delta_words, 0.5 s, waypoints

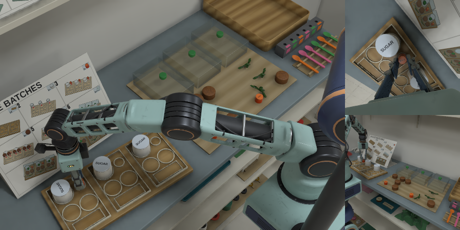R -293 1194 684, 0 100 -1, -21 1 98, 27. Base. Camera 1251, 0 79 62, 100 0 0

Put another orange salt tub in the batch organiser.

R right 0 tipaway 0 open 11 B500500500
